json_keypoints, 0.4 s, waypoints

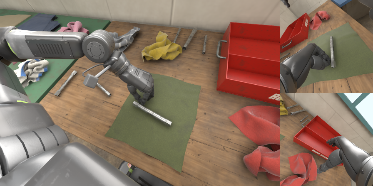R 459 -222 1004, 0 0 -100, 99 10 0, 96, tips 15 -12 123, 21 106 124, 4 106 125, -13 107 122, -28 104 102. L 328 166 819, -14 -4 -99, -26 97 0, 0, tips 14 -40 124, 21 -51 126, 3 -51 125, -12 -51 122, -27 -53 109. Base. Head 30 47. Camera 178 40 1192, 40 34 -85, 49 -87 -12
{"right": {"points": [458.2, -221.8, 1123.7, 400.8, -227.5, 1003.6, 516.2, -215.7, 1003.9], "thumb": [14.9, -12.0, 123.1], "index": [21.1, 105.6, 124.2], "middle": [3.9, 106.3, 125.3], "ring": [-12.5, 106.7, 121.6], "little": [-28.2, 104.4, 102.2]}, "left": {"points": [345.0, 170.7, 937.6, 325.8, 176.1, 818.8, 330.9, 156.8, 818.8], "thumb": [13.7, -39.6, 124.4], "index": [21.2, -50.9, 125.8], "middle": [3.4, -50.7, 125.4], "ring": [-12.2, -50.7, 122.0], "little": [-27.5, -52.9, 109.1]}, "base": [0.0, 0.0, 0.000], "head": [0.523, 0.820]}

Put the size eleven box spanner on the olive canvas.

{"right": {"points": [458.3, -221.9, 1123.6, 401.0, -227.7, 1003.5, 516.4, -215.9, 1003.8]}, "left": {"points": [327.8, 170.4, 937.3, 308.5, 175.9, 818.6, 313.6, 156.6, 818.6], "thumb": [17.2, -61.0, 115.7], "index": [19.5, -38.2, 120.5], "middle": [4.1, -44.9, 122.9], "ring": [-12.2, -50.6, 122.0], "little": [-27.4, -52.9, 109.1]}}
